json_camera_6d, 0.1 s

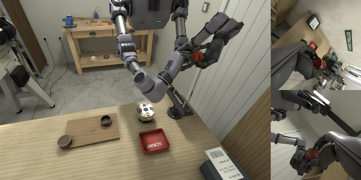R 236 -137 554, 95 -22 23, -15 -95 -28, 36, tips 13 22 124, 23 73 125, 5 73 125, -12 43 55, -28 41 50. L 268 -144 561, -96 16 -23, -14 -98 -12, 36, tips 16 -20 124, 23 -72 125, 5 -71 125, -11 -40 63, -27 -38 57. Base. Camera 600, 2 -76 -65
{"right": {"position": [0.236, -0.137, 0.554], "rotation": [-0.283, -0.233, 0.930, -0.148, -0.948, -0.283], "gripper": 0.036, "thumb": [0.013, 0.022, 0.124], "index": [0.023, 0.073, 0.125], "middle": [0.005, 0.073, 0.125], "ring": [-0.012, 0.043, 0.055], "little": [-0.028, 0.041, 0.050]}, "left": {"position": [0.268, -0.144, 0.561], "rotation": [0.243, 0.083, -0.967, -0.140, -0.983, -0.119], "gripper": 0.036, "thumb": [0.016, -0.020, 0.124], "index": [0.023, -0.072, 0.125], "middle": [0.005, -0.071, 0.125], "ring": [-0.011, -0.040, 0.063], "little": [-0.027, -0.038, 0.057]}, "base": [0.000, 0.000, 0.000]}

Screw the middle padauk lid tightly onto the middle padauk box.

{"right": {"position": [0.235, -0.137, 0.555], "rotation": [-0.300, -0.616, 0.728, -0.037, -0.755, -0.654], "gripper": 0.021, "thumb": [0.018, 0.052, 0.115], "index": [0.022, 0.056, 0.121], "middle": [0.005, 0.058, 0.121], "ring": [-0.012, 0.043, 0.055], "little": [-0.028, 0.041, 0.050]}, "left": {"position": [0.267, -0.145, 0.562], "rotation": [0.165, -0.334, -0.928, -0.223, -0.929, 0.295], "gripper": 0.021, "thumb": [0.018, -0.051, 0.114], "index": [0.021, -0.053, 0.120], "middle": [0.005, -0.056, 0.120], "ring": [-0.011, -0.040, 0.060], "little": [-0.027, -0.038, 0.055]}, "base": [0.000, 0.000, 0.000]}
